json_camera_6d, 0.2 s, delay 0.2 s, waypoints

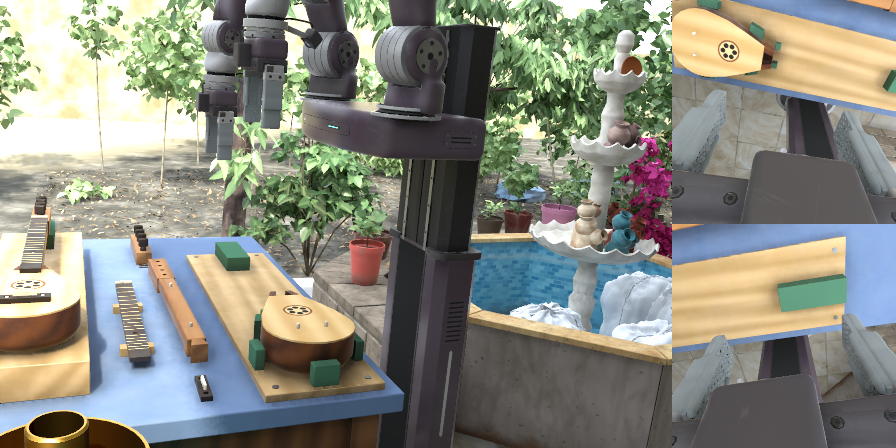R -241 -151 1365, -8 97 23, -39 -24 89, 94. L -121 -171 1074, -7 97 23, -39 -24 89, 94. Base. Camera 445, 8 -97 -22
{"right": {"position": [-0.241, -0.151, 1.365], "rotation": [-0.919, 0.021, -0.394, -0.388, -0.239, 0.890], "gripper": 0.094}, "left": {"position": [-0.121, -0.171, 1.074], "rotation": [-0.919, 0.021, -0.394, -0.387, -0.238, 0.891], "gripper": 0.094}, "base": [0.000, 0.000, 0.000]}

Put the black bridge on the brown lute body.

{"right": {"position": [-0.243, -0.147, 1.365], "rotation": [-0.908, 0.028, -0.417, -0.412, -0.237, 0.880], "gripper": 0.094}, "left": {"position": [-0.122, -0.168, 1.075], "rotation": [-0.919, 0.020, -0.394, -0.387, -0.236, 0.891], "gripper": 0.094}, "base": [0.000, -0.001, 0.000]}
